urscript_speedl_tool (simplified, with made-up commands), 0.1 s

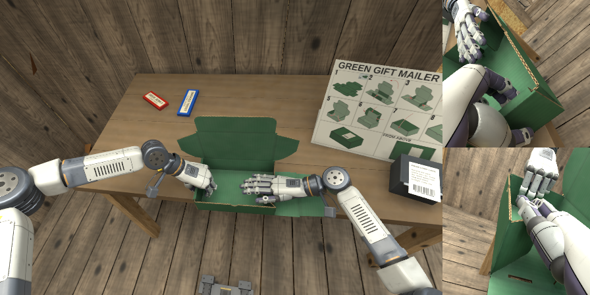R 79 725 301, -48 86 -15, -86 -43 29, 29, tips 54 104 75, 27 143 97, 5 153 102, -18 144 97, -40 128 78. L -130 701 348, 4 100 5, -98 3 19, 19, tips 16 -25 125, 23 -60 125, 6 -59 124, -11 -44 65, -21 -40 53. Base. Camera 1533, -8 80 60, 100 10 0

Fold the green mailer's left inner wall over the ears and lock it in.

right: speedl(in_tool([0.000, 0.000, 0.000, 0.00, 0.00, 0.00]), a=5)
right: rq_move(173)
right: set_thumb([0.010, -0.007, -0.007])
right: set_index([0.000, 0.000, 0.000])
right: set_middle([0.000, 0.000, 0.000])
right: set_ring([0.000, 0.000, 0.000])
right: set_little([0.000, 0.000, 0.000])
left: speedl(in_tool([0.000, 0.000, 0.000, 0.00, 0.00, 0.00]), a=5)
left: rq_move(233)
left: set_thumb([-0.003, -0.014, -0.001])
left: set_index([0.000, 0.000, 0.000])
left: set_middle([0.000, 0.000, 0.000])
left: set_ring([0.000, 0.000, 0.000])
left: set_little([-0.002, -0.005, 0.020])
set_base([0.000, 0.000, 0.00])
